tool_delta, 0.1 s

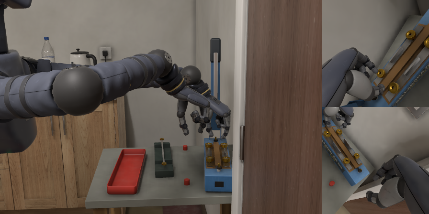R 84 323 1028, 0 100 1, 95 0 33, 15, tips 15 26 124, 15 68 125, 7 43 74, -10 41 66, -21 39 60. L 185 416 1262, 0 100 8, -91 -4 42, 16, tips 15 -26 125, 15 -69 125, 6 -44 74, -10 -40 66, -21 -40 60. Base. Camera 525, -1 24 97, 100 2 0

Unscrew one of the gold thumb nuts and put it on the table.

R500500500500500500499t500500500i500500500m500500500r500500500l501500499 L494477504500508502501t501500500i500500500m500500500r500500500l500500499 B500500500
